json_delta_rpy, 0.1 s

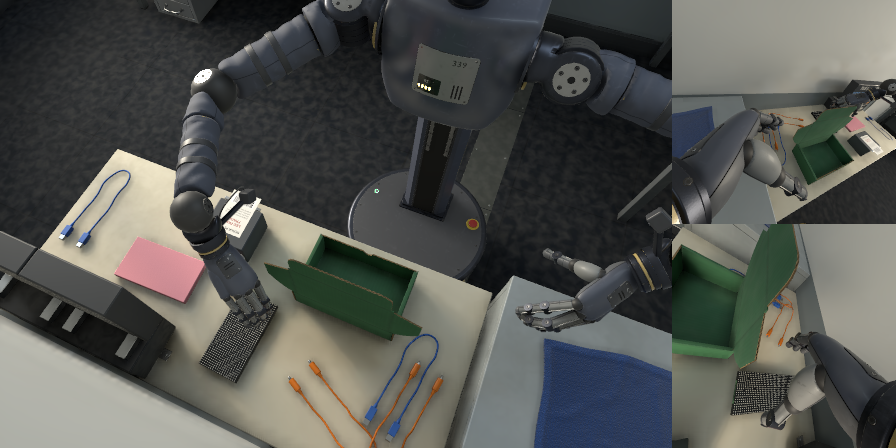R 636 -225 168, 4 -6 -100, 45 89 -3, 96, tips 15 -14 120, 21 110 121, 4 113 120, -13 116 116, -28 113 96. L 471 271 323, -12 -78 -61, -99 12 4, 96, tips 15 12 123, 21 -106 124, 4 -106 125, -12 -107 122, -28 -104 102. Base. Camera 837 97 1082, -40 -21 -89, -40 91 -4

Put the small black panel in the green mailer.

{"right": {"position": {"x": 7.0, "y": -1.6, "z": -9.9}, "rotation": {"roll": -0.1, "pitch": -1.2, "yaw": 3.3}}, "left": {"position": {"x": -7.5, "y": 10.8, "z": -4.2}, "rotation": {"roll": 0.5, "pitch": -0.4, "yaw": 1.6}}}
